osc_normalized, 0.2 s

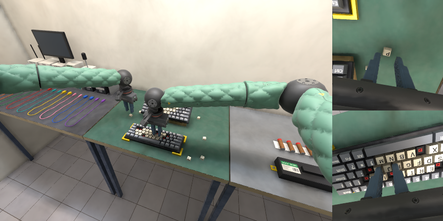R 653 148 47, 0 0 -100, 16 99 0, 20. L 817 354 48, 0 0 -100, 34 94 0, 28. Camera 151 19 578, 79 13 -60, 16 -99 0

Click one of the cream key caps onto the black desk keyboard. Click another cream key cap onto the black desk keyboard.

[0.000, 0.003, 0.004, 0.012, 0.006, 0.001, 1.00, -0.004, -0.004, -0.055, 0.000, 0.000, 0.000, 0.49]
